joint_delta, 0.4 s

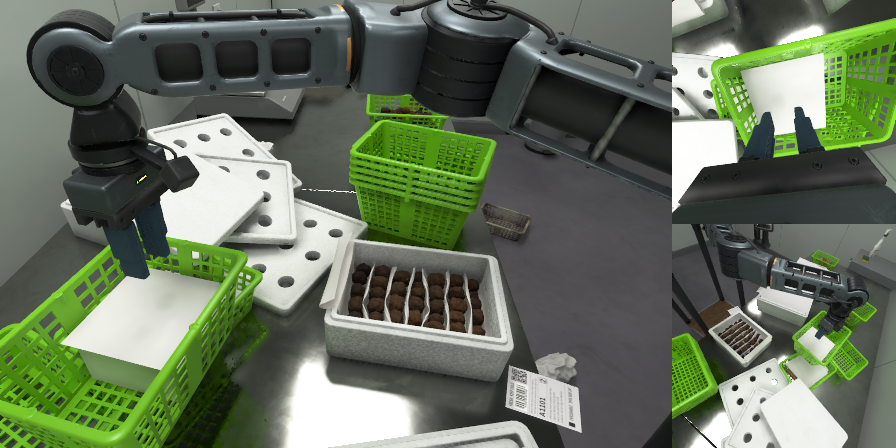R joints 38 101 -95 61 102 -91 34, 987 -109 1041, -1 0 -100, 19 98 0, 30. Torso joints 303. Camera 737 261 1369, 6 -81 -58, -100 -8 1

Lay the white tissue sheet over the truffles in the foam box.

R494496499492495504497500
